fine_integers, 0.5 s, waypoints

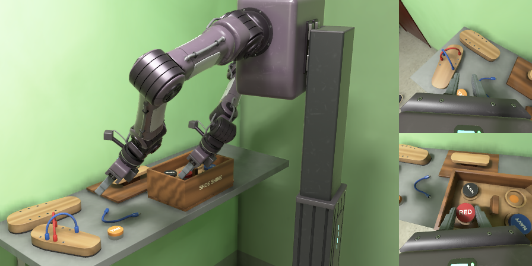R 330 46 110, 63 5 -78, 7 -100 0, 44. L 434 348 151, 63 21 -75, 32 -95 0, 29. Base. Camera -423 1340 729, 45 -84 -31, -88 -48 0
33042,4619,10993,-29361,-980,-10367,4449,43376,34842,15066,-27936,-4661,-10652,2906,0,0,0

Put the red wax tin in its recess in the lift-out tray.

33009,4589,10230,-29365,-966,-10368,3443,43389,34873,15055,-27934,-4662,-10646,2906,0,-2,0
